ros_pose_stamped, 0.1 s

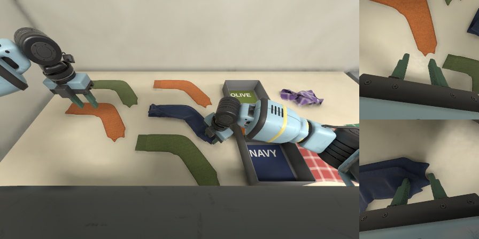R 453 -142 815, 8 6 -100, -82 -56 -10, 42. L 499 343 984, 1 0 -100, 1 -100 0, 43. Base. Head 0 54. Camera 166 0 1347, 59 0 -81, 0 -100 0
right_pose: {position: {x: 0.4529, y: -0.1424, z: 0.8153}, orientation: {x: -0.884, y: 0.466, z: -0.019, w: 0.044}}
right_gripper: {position: 0.0423}
left_pose: {position: {x: 0.4994, y: 0.3433, z: 0.9845}, orientation: {x: -1.000, y: -0.004, z: -0.005, w: 0.000}}
left_gripper: {position: 0.0432}
base: {forward: 0.0000, left: 0.0000, turn_left: 0.000}
head: {pan: 0.001, tilt: 0.940}

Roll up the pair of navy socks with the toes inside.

right_pose: {position: {x: 0.4534, y: -0.1427, z: 0.8119}, orientation: {x: -0.882, y: 0.465, z: -0.031, w: 0.065}}
left_pose: {position: {x: 0.4996, y: 0.3431, z: 0.9841}, orientation: {x: -1.000, y: -0.004, z: -0.005, w: 0.000}}
base: {forward: -0.0001, left: 0.0000, turn_left: 0.000}
